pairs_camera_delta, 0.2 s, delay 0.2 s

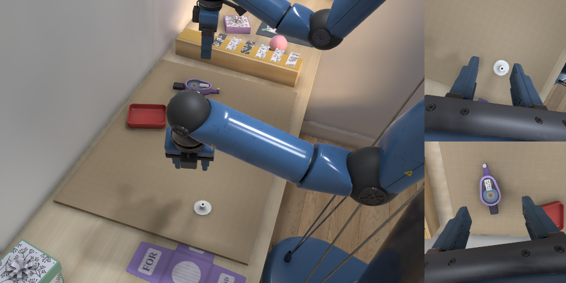R -14 -274 1181, -7 72 69, -9 68 -72, 76. L -45 44 889, -2 41 91, 100 8 -1, 48. Base. Camera 1629, 7 -72 -69

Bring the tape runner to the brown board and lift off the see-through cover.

R: position x=-17 y=-22 z=+12 rotation rx=+0.1 ry=+0.3 rz=+0.4 | L: position x=-34 y=-69 z=+13 rotation rx=+21.1 ry=+2.7 rz=+1.4 | base forward=+0 left=+0 turn_left=+0.0
